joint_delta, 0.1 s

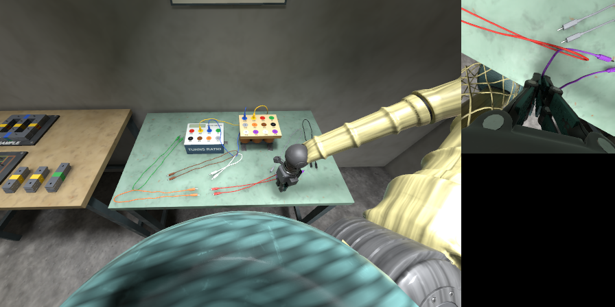R joints 130 64 9 142 64 51 74, 398 -345 92, 0 1 -100, 1 -100 -1, 3. Torso joints 789. Base. Head -16 53. Camera 122 -22 809, 58 -17 -80, -28 -96 0

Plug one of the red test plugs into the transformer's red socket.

R587558477500563558448497 B500500500 E500500
